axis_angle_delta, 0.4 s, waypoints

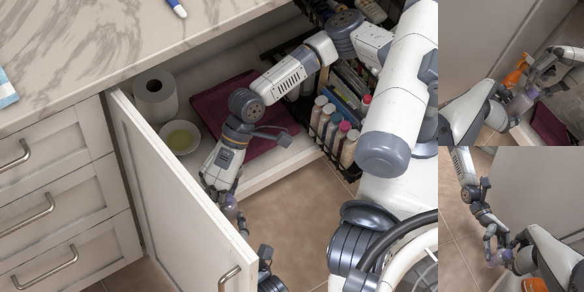R 372 4 181, -3 8 -100, 12 99 7, 8, tips 14 29 125, 17 60 126, 7 45 70, -10 41 62, -22 40 56. L 367 13 114, 34 -90 -28, -93 -36 -1, 32, tips 15 -22 124, 20 -69 125, 3 -69 125, -13 -66 121, -28 -66 110. Camera 41 672 1585, 24 -47 -85, -91 -42 -2

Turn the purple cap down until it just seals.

right position: 0.0 0.0 0.0; gripper: 1.4; thumb: 0.2 -0.4 0.0; index: -0.2 0.5 0.0; middle: 0.0 0.0 -0.1; ring: 0.0 0.0 0.0; little: 0.0 0.0 0.0
left position: 0.0 0.0 0.0; rotation: -0.25 0.95 0.20 0.1; gripper: 1.7; thumb: 0.4 -4.4 -1.9; index: 0.0 2.6 -1.0; middle: 0.0 1.3 -0.5; ring: 0.0 0.5 -0.1; little: 0.0 0.0 0.0
